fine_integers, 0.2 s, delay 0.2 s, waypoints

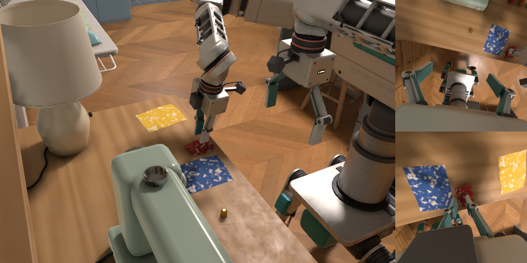R 572 -203 843, 2 -21 -98, 5 -98 21, 24. L 495 68 1029, 0 0 -100, 0 -100 0, 144. Camera 979 562 1483, -37 -72 -59, -90 44 3
57250,-20276,84253,29304,776,186,2431,49548,6776,102936,31400,36,-3,14400

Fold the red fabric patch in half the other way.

57190,-20433,84615,29635,773,30,2428,49538,6774,102945,31402,27,-4,14400
